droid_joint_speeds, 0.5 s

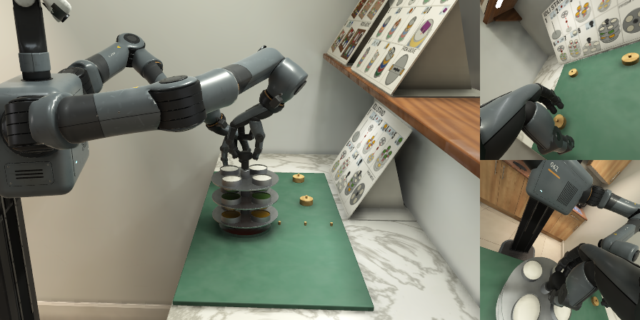R joints 92 40 -70 73 134 -100 -91, 540 -31 218, 0 0 -100, -85 52 0, 35, tips 17 21 124, 26 73 125, 6 73 125, -13 40 66. L joints 100 83 -118 128 49 -64 110, 556 265 101, 0 0 -100, -87 -50 1, 56, tips 17 -10 124, 27 -82 125, 6 -83 124, -13 -41 66. Torso joints 652. Base. Camera 344 -1139 561, 15 94 -31, 99 -16 0

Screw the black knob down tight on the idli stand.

[-0.04, 0.49, -0.09, 0.63, -0.06, 0.87, 1.05, 0.86, 0.003, 0.027, -0.008, -0.002, -0.009, -0.002, 0.000, -0.009, -0.004, 0.000, 0.000, -0.006, -0.01, 0.00, 0.00, 0.00, -0.01, 0.01, 0.00, 0.41, 0.000, 0.000, 0.000, 0.000, 0.000, 0.000, 0.000, 0.000, 0.000, 0.000, 0.000, 0.000, 0.002, 0.000, 0.000, 0.000]
